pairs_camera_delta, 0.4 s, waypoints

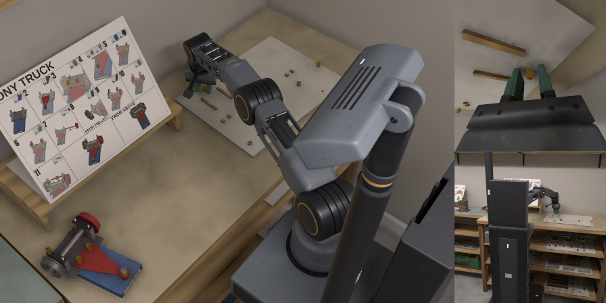R -75 -208 1703, 4 49 87, -98 -14 12, 28. Base. Camera 1186, 0 -65 -76

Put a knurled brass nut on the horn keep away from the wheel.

position x=+0 y=+0 z=+0 grip=-8 | base forward=+0 left=+0 turn_left=+0.0
